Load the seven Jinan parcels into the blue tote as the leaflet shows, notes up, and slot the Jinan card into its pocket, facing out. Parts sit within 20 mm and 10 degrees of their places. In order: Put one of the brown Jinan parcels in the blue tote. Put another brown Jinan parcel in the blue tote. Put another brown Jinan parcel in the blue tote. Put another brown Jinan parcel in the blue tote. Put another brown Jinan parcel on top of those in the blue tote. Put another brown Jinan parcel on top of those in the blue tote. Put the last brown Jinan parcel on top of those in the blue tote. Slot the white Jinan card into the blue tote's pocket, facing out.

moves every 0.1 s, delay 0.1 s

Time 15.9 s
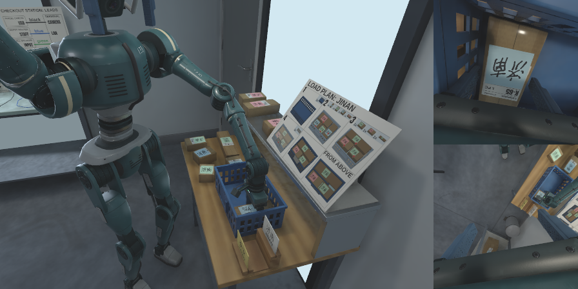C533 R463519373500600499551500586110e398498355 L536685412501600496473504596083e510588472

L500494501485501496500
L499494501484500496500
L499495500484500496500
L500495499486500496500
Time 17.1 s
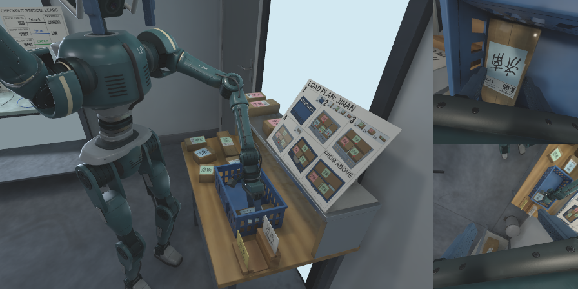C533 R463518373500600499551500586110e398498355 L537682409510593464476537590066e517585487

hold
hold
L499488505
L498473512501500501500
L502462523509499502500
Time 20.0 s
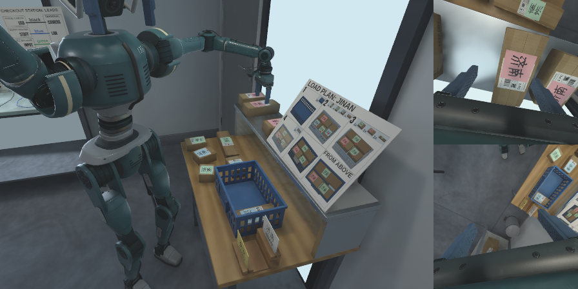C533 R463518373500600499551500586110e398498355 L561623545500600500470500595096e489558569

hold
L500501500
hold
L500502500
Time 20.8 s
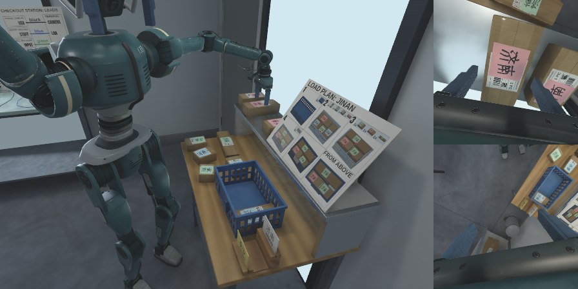C533 R463519373500600499551500586110e398498355 L561629548500600500469500595096e491558568

L500511500
hold
hold
L500500500500500500470
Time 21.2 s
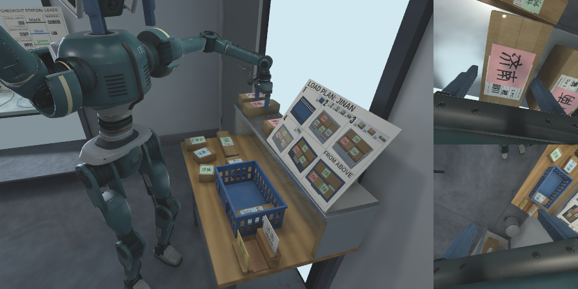C533 R463519373500600499551500586110e398498355 L561633548500600500469500595096e491558567

L500500500
hold
hold
hold
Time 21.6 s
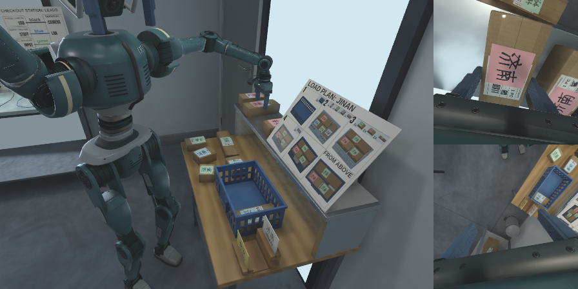C533 R463519373500600499551500586110e398498355 L561633548500600500469500595079e491558567

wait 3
L498486497
L495471492500501500500
L487464479500508501500
L479465465500517501500
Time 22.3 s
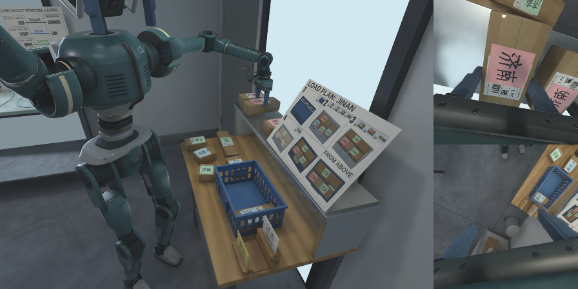C533 R463518373500600499551500586110e398498355 L560625545500600500471500596079e489558569

L475471453500524500500
L473478447500528500500
L473485444499531501500
L475490442499533501500
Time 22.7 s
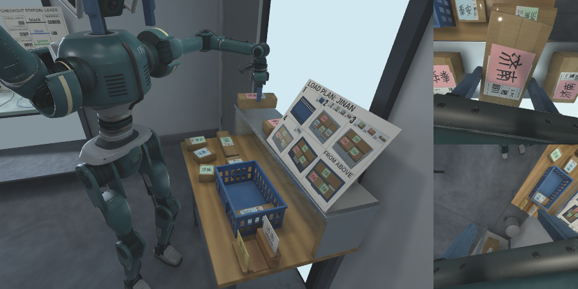C533 R463518373500600499551500586110e398498355 L549613525501600501508499600079e489557569

L477496441500534501500
L478501440500534501500
L481506439500534501500e530490473
L484510440500534500500e533489467
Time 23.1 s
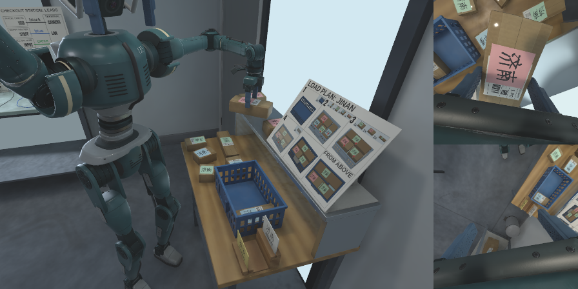C533 R463518373500600499551500586110e398498355 L539613499500600501556499583079e500554560

L487514441500532500500e533491463
L489519442500530500500e533495456
L493524443499528500500e531500451
L496529445499525500500e527504450
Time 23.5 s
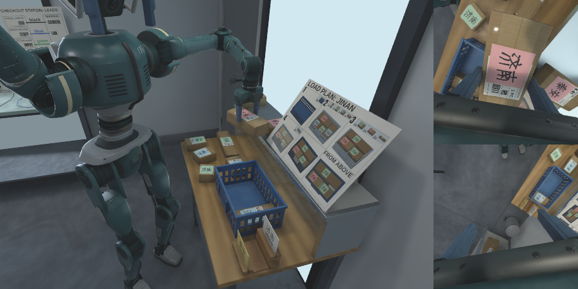C533 R463518373500600499551500586110e398498355 L533620473500600501588500548079e515552541

L500534448500517500500e523508448
L504538451500509499500e519515447
L506542457499504499500e513518451
L507544465
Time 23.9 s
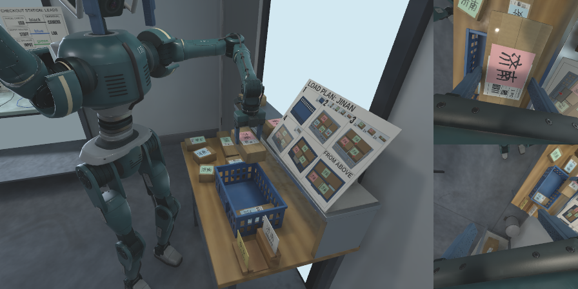C533 R463518373500600499551500586110e398498355 L533636450500600501596500526079e523557518

L507539477
L506530488
L504517496
hold
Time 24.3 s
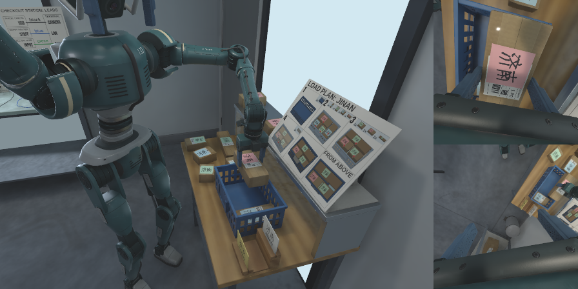C533 R463518373500600499551500586110e398499355 L535651441499600500597500526079e524565509

hold
hold
hold
L501513501501500500500
L502527501
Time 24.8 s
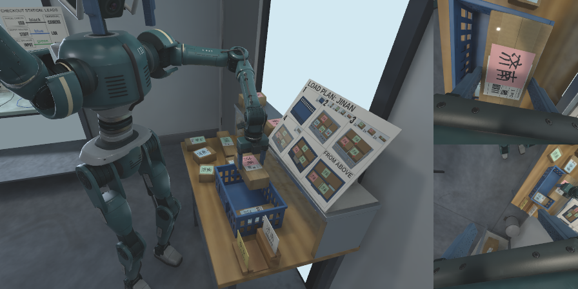C533 R463519373500600499551500586110e398499355 L535652441500600500596500526079e524566508

L501536501
L501539501e496520490
L500541500e495520487
L501540500e494521487
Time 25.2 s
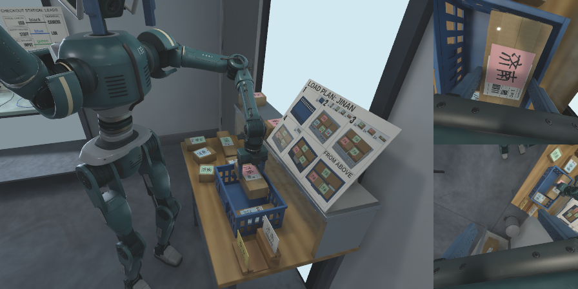C533 R463518373501600499551500586110e398498355 L536669442499600501596500527079e522575503

L501533500e494519490
L501524501e495516493
L500518500e496511494
L500514500
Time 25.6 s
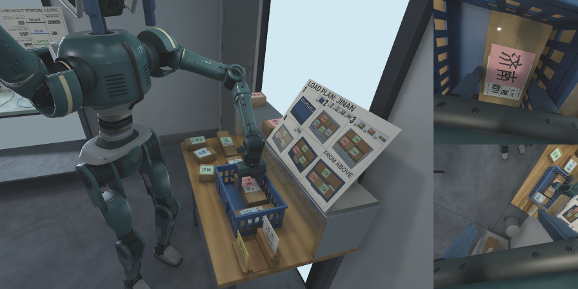C533 R463519373500600499551500586110e398498355 L536682442499600501596500527079e520582499

L500507500
hold
L500502501501500499500
hold
L500500500500500500500
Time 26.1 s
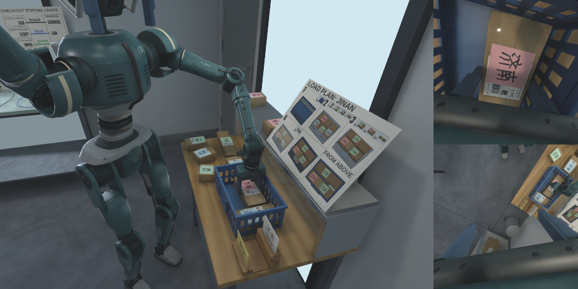C533 R463518373500600499551500586110e398498355 L536685442499600500596501527079e520583499

hold
hold
hold
L500500500500500500514
L500500500500500500506
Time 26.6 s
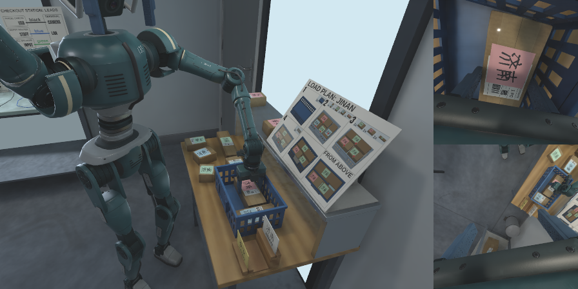C533 R463519373500600499551500586110e398498355 L536685442499600500596501527080e520583499

hold
L500499501502500494500
L499496501504500487500
L498494500504501484500
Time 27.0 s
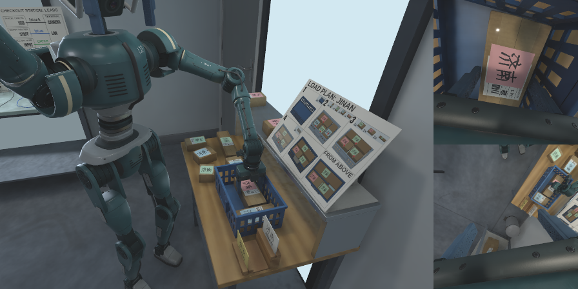C533 R463519373500600499551500586110e398498355 L536684442505600502596495527085e520582498

L499493500505500484500
L501493500505500484500
L502494500504500485500
L504496501502500490500
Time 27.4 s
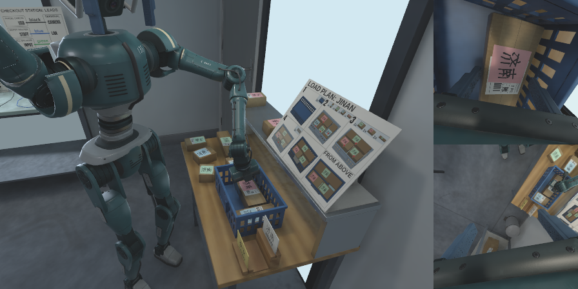C533 R463519373500600499551500586110e398498355 L535682442529595509592470525085e520580494

L507498501501500495490
L507500502
L505502502500500499483
L504502501500500500500
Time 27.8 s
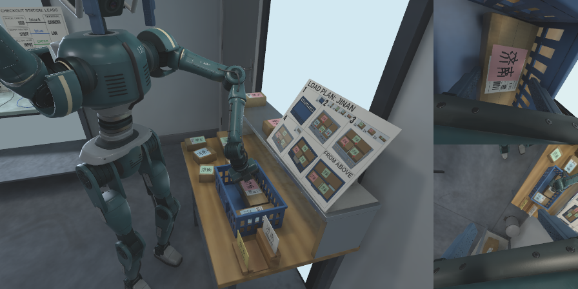C533 R463519373500600499551500586110e398498355 L538681443536593510589463525086e520580494

L503502501
L503502501
hold
hold
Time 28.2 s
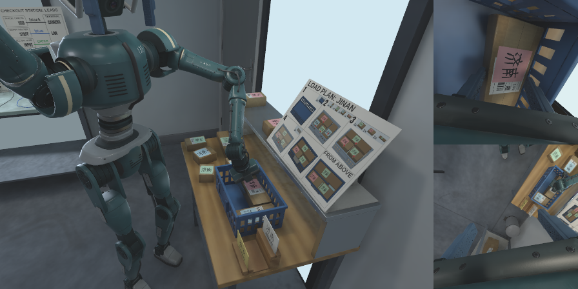C533 R463519373500600499551500586110e398498355 L539682443536593510590463524069e520580494

hold
hold
L495487499e503490500
L490473499500498501500e506481505
L488462505498490506500e508476517
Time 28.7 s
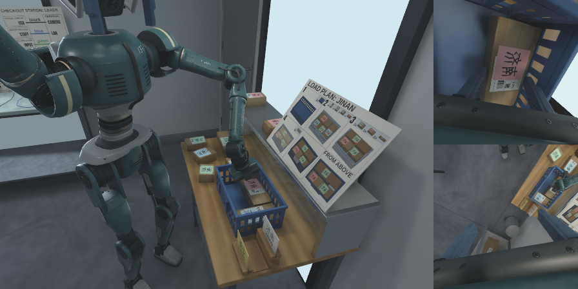C533 R463518373500600499551500586110e398498355 L537676443535593510589463525069e522576495

L487457516495481512513e508475533
L484463532492479517500e504478554
L480474546490481519521e497483568
L476485552491489517500e489489571
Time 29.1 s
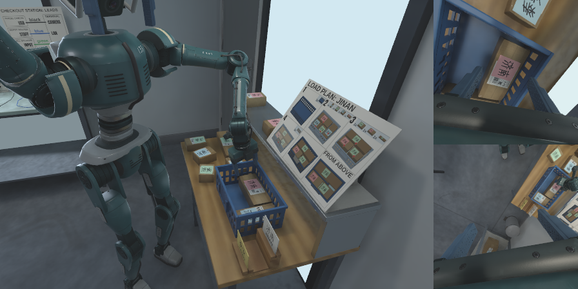C533 R463519373500600499551500586110e398498355 L531660456511599507584487552090e523567517

L472494553493496512517e483491565
L469502553496499507500
L467508552499500503507
L465512550
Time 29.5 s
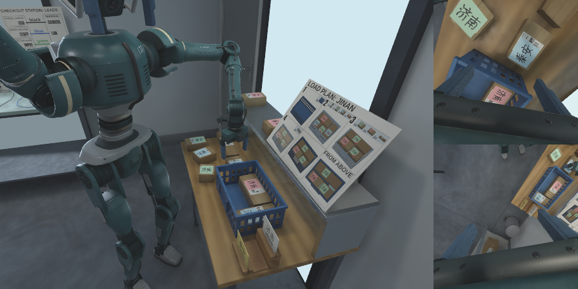C533 R463519373500600499551500586110e398498355 L518659479500600500583500555110e514564542

L464515548
L462519545
L461521543
L460522540
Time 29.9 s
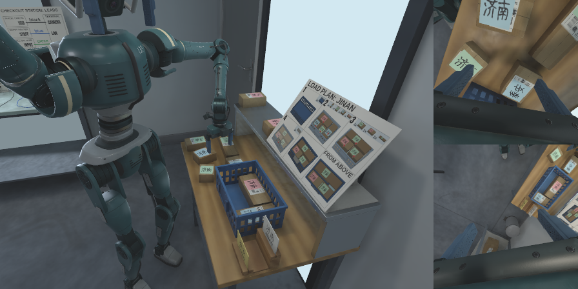C533 R463519373500600499551500586110e398498355 L502667498500600500583500556110e502565557

L462522535e480503519
L469519527e486504512
L477515520
L488508510
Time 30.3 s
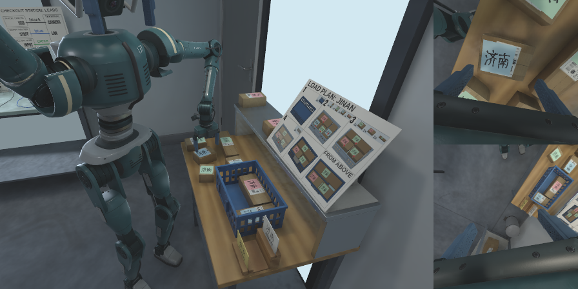C533 R463518373500600499551500586110e398498355 L488675511500600500583500556110e496567563

L496503503
hold
L500500500
L500501500
L499509500
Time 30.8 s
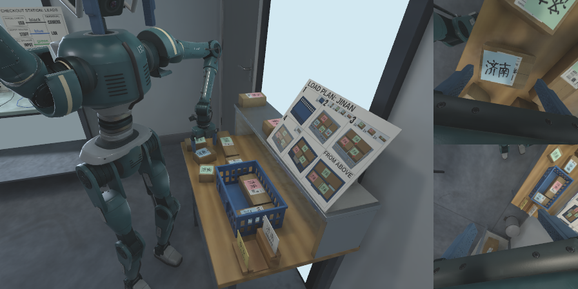C533 R463519373500600499551500586110e398498355 L487676512500600500583500556110e496567563

L498518501500499500500
L499521501
L500518500
L500511499
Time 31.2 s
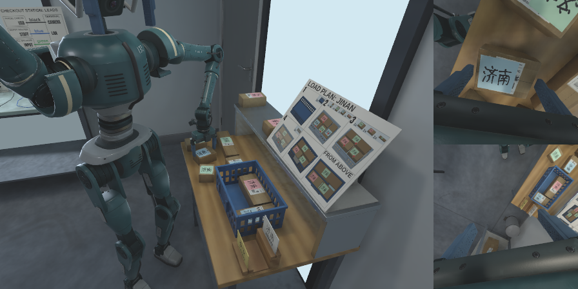C533 R463519373500600499551500586110e398498355 L486684512500600500582500557110e499572559

hold
hold
L500499500500500500480
hold
hold
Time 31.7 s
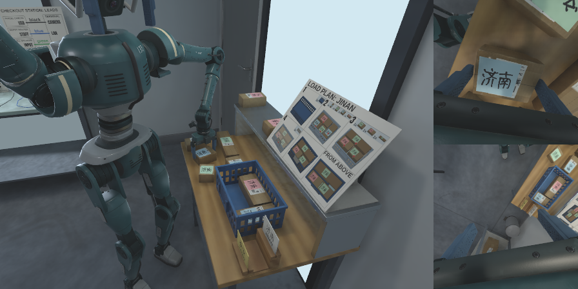C533 R463519373500600499551500586110e398498355 L486685511500600500582500557106e499573558

hold
hold
hold
L500487500500502500500
L501472499500504500500
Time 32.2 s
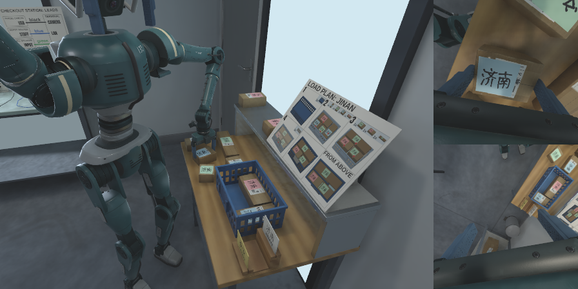C533 R463519373500600499551500586110e398498355 L486683512500600500583500556103e499572560

L504461492500513501500
L509455483500523501500
L515455473500529500500
L519460465500533500500
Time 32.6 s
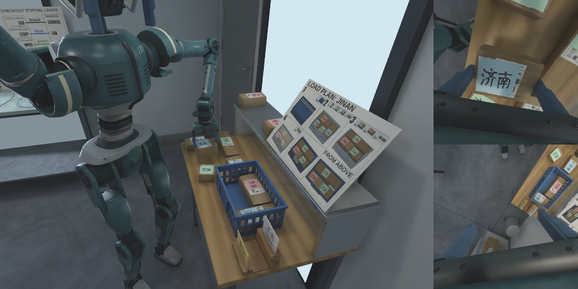C533 R463518373500600499551500586110e398498355 L490664505500600500596500528103e495564565

L521467459500535501500
L523473457500536501500
L523478456500537500500
L523481454500537499500
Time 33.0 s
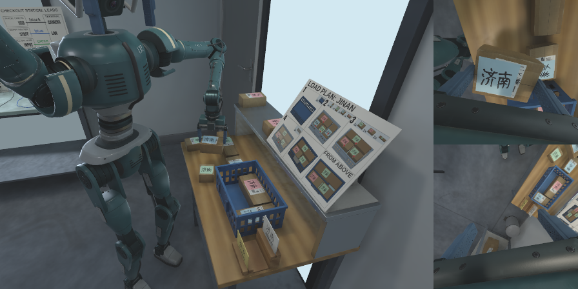C533 R463519373500600499551500586110e398498355 L500652487499600500596501474103e505565555

L522484453500536500500
L522487452500535500500
L522490450500536500500
L522493448500536500500e523496450
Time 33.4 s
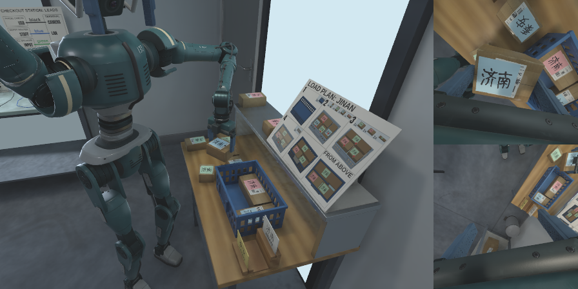C533 R463518373500600499551500586110e398498355 L509646466499600501568501427103e517566536

L522498449499533500500
L520504453499528499500
L514511465499521499500
L508515478500515500500
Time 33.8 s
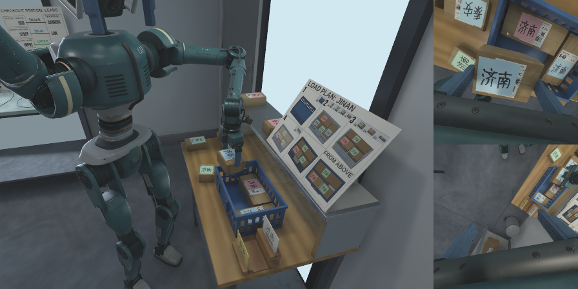C533 R463518373500600499551500586110e398498355 L517648446500600500532500405103e523567516

L504511491500508500500
L501504498
hold
hold
